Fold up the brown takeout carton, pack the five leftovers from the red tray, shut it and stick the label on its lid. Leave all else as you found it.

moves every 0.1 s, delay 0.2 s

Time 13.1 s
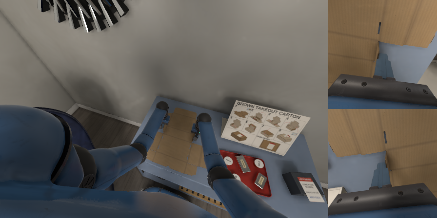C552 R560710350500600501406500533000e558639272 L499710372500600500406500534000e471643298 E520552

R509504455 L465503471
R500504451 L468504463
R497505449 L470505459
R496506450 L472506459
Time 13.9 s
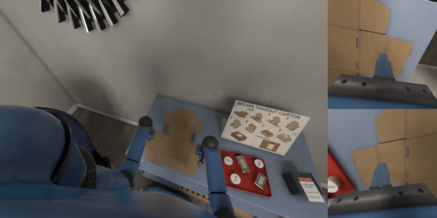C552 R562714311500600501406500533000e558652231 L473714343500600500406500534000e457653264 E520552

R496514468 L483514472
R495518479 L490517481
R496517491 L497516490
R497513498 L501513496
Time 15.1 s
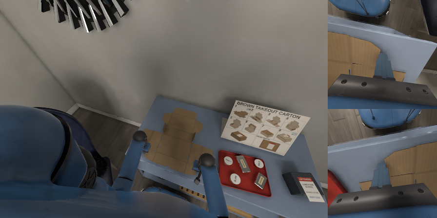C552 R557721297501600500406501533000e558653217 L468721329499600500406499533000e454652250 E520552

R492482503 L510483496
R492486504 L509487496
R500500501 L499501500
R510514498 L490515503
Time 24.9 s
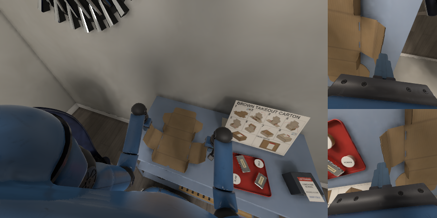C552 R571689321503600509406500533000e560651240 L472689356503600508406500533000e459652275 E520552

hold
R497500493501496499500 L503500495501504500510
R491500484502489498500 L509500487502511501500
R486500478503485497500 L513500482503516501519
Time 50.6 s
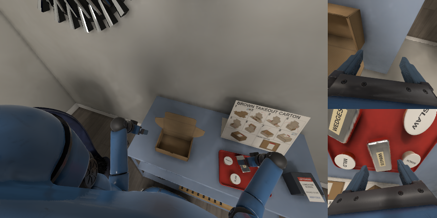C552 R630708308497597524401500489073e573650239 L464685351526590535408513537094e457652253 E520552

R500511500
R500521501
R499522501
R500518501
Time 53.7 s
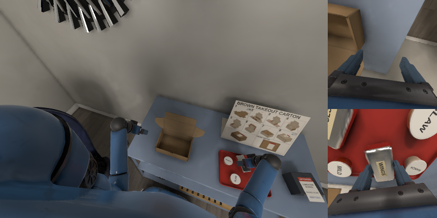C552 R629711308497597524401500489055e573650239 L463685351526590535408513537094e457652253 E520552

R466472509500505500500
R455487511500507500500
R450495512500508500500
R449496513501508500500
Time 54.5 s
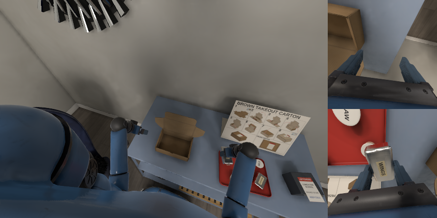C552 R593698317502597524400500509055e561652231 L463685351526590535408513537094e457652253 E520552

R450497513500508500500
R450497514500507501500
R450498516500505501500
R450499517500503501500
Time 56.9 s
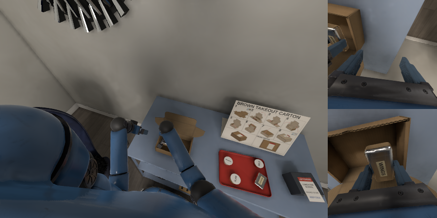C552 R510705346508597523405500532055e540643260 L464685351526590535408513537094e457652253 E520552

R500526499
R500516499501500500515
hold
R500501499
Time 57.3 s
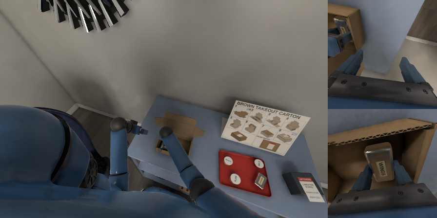C552 R510717346508597523405500532055e539642262 L464685351526590535408513537094e457652253 E520552

hold
hold
hold
R500483500
R501465500
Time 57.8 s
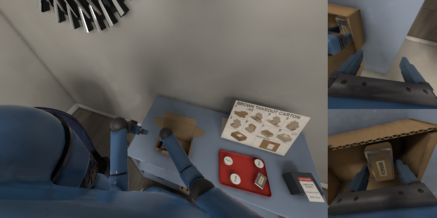C552 R510717346508597524405500532070e539642262 L463685351526590535408513537094e457652253 E520552

R507457497
R515459493
R530474486499501500500
R543489480499502500500
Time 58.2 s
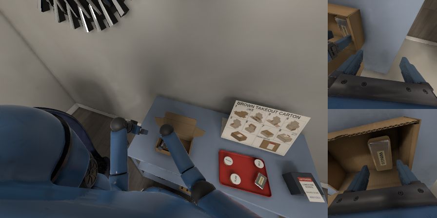C552 R513700344508597524405500532070e542645258 L464685351527590535408513537094e457652253 E520552

R549497478500502500500
R550498477500502500500
R550498477500503500500
R549498477500503499500
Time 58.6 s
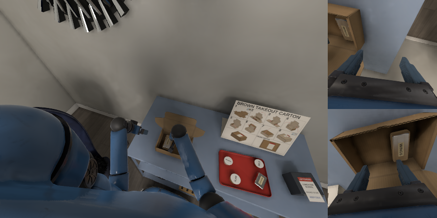C552 R531697336507597523406499534070e551650245 L463685351527590535408513537094e457652253 E520552

R549498477
R549499478500502499500
R550500478500503500500
R550501477499503500500
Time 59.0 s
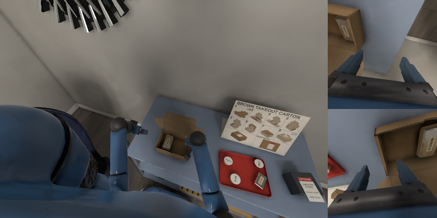C552 R553696326508597523407499537070e557652233 L464685351527590535408513537094e457652253 E520552

R550503477499504499500
R549505478500506499500
R549506479500507499500
R550506479500506499500
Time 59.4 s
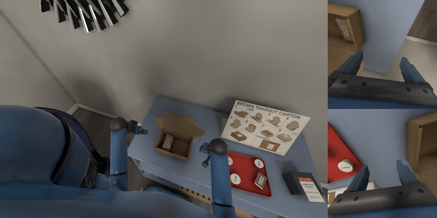C552 R575697316509597522409499542070e558653224 L463685351527590535408513537094e457652253 E520552

R550507478500506499500
R549508478500507499500
R550508478499507499500
R550507478499506499500
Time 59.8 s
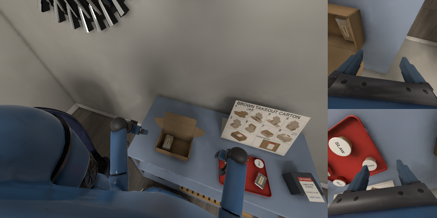C552 R599701306512597522414499552070e557653222 L463685351527590535408513537094e457652253 E520552

R550507478500506499500
R550507478500507499500
R550507478499507500500
R550507479500506500500
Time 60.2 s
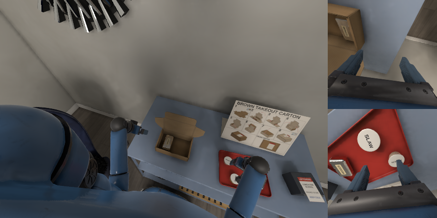C552 R619704297514597520419499559070e559653225 L464685351527590535408513537094e457652253 E520552

R548507479500506499500
R545506481499506499500
R535504486499505499500
R522502491500503499500
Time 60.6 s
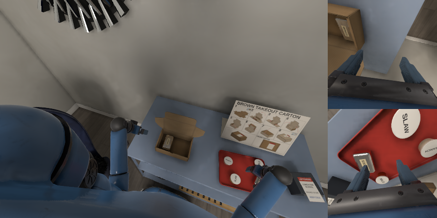C552 R642707286515597518426499567070e567652230 L463685351527590535408513537094e457652253 E520552

R510501495
hold
hold
hold
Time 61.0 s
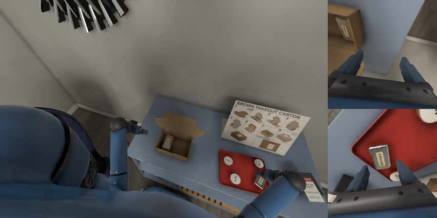C552 R648708284516597518427499569070e570652231 L463685351526590535408513537094e457652253 E520552

hold
hold
R501511501
R501521501
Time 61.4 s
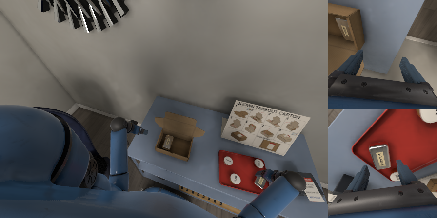C552 R648708284517597518427500569070e570652231 L463685351526590535408513537094e457652253 E520552

R501522501
R500518501
R500511500
hold
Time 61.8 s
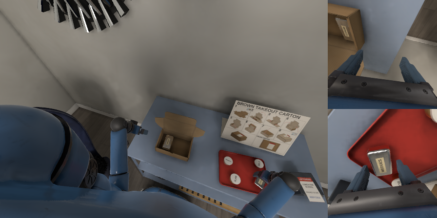C552 R648717284516597518427500569070e571651232 L463685351526590535408513537094e457652253 E520552

hold
R500499500500500500497
hold
hold
R500500500500500500497
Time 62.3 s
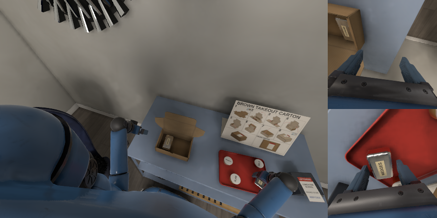C552 R649718284517597518427500569067e571651232 L464685351526590535408513537094e457652253 E520552

hold
R500500500500500500497
hold
R500499500500500500497
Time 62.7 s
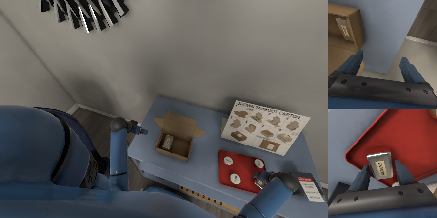C552 R648718284517597518427500569061e571651232 L463685351526590535408513537094e457652253 E520552

hold
R500500500500500500497
hold
R500500500500500500497
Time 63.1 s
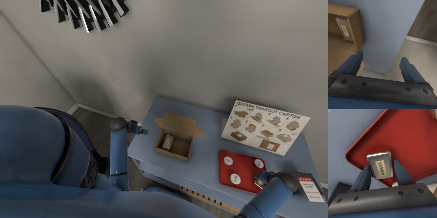C552 R649718284517597518427500569055e571651232 L463685351526590535408513537094e457652253 E520552

hold
R500499500500500500497
hold
hold
hold
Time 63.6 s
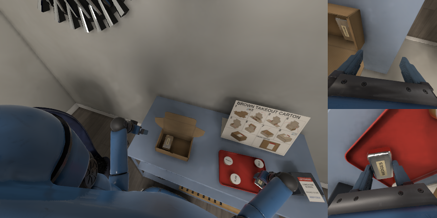C552 R648718284516597518427500569051e571651232 L463685351526590535408513537094e457652253 E520552

hold
R499485499
R498470500
R491462504
R481461508500498500500
R468474514500496500500
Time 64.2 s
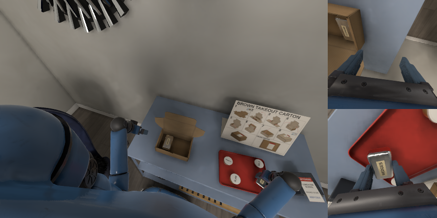C552 R648709285517597518427500569051e569652231 L463685351526590535408513537094e457652253 E520552

R457488520500494500500
R451496521500493501500
R451497521500494501500
R452498522500494500500
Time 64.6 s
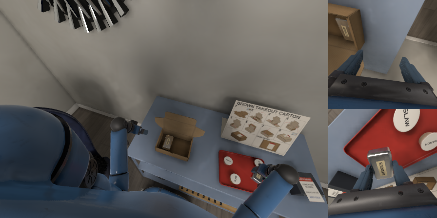C552 R629699293515597519422500563051e562653228 L464685351526590535408513537094e457652253 E520552

R451498522500493500500
R451498521500494501500
R451498521500494501500
R451498522500493501500
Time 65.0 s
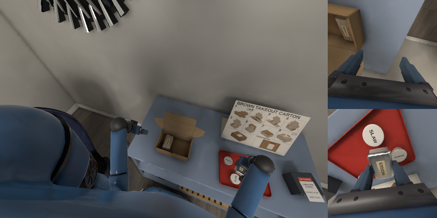C552 R611698301514597520417501556051e558653224 L463685351526590535408513537094e457652253 E520552

R451498522501493501500
R451498522501494500500
R451498522500494500500
R451497522500493501500
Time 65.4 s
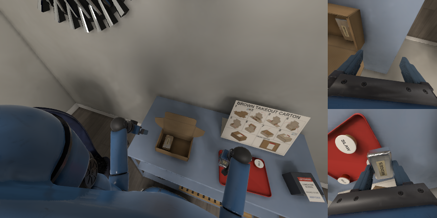C552 R589697310512597521412500548051e557653223 L463685351526590535408513537094e457652253 E520552

R451498522501494501500
R451500522500495501500
R451500522500496501500
R451500522
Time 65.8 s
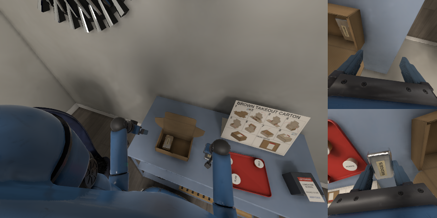C552 R568696320510597522408500540051e558653229 L463685351526590535408513537094e457652253 E520552

R452501523500498501500
R452501523500497500500
R451501522
R451501522500498501500
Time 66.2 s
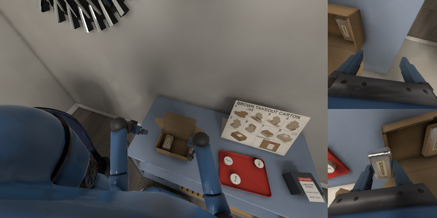C552 R546696330509597522407500537051e554651240 L463685351526590535408513537094e457652253 E520552

R452501522500498501500
R452500522501498501500
R454500521501498501500
R464500516500498500500
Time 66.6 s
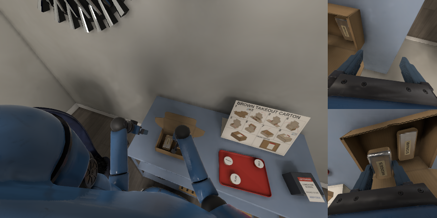C552 R525697339509597523406500534051e546647253 L463685351526590535408513537094e457652253 E520552

R475500511
R488500505500499501500
R497499501
hold
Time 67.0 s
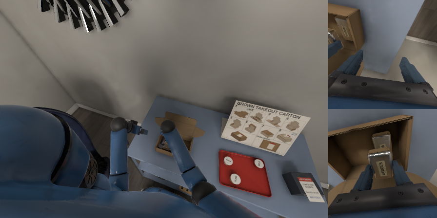C552 R511697346508597523405500532051e540643260 L464685351526590535408513537094e457652253 E520552

hold
R500511500
R500523500
R500525500
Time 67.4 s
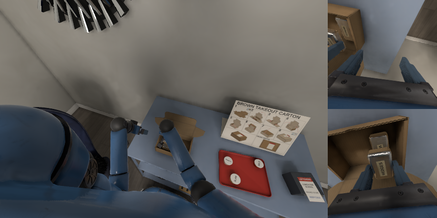C552 R510698346507597523405499531051e540643260 L463685351526590535408513537094e457652253 E520552

R500520500
R500514500
R500509500500500500516
R500504500
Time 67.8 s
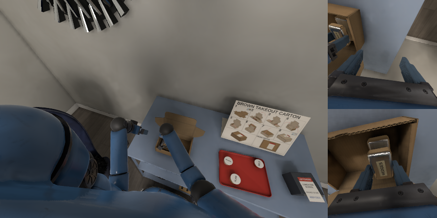C552 R510709346507597523405500531051e540643260 L464685351526590535408513537094e457652253 E520552

hold
hold
hold
hold
